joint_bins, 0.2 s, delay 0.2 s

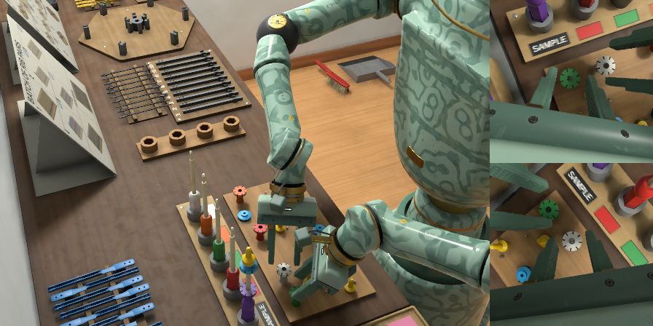R joints 89 5 -107 79 -119 49 5, 521 107 831, 22 44 -87, 90 -44 1, 39. L joints 81 51 -97 111 67 -59 -123, 520 175 831, 42 -26 -87, -52 -85 1, 39. Torso joints 292. Base. Camera 864 734 1706, -29 -69 -66, -92 38 0

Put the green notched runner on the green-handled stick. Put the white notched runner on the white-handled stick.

125 127 127 125 127 126 128 90 125 127 128 126 125 130 128 91 128 128 128 128
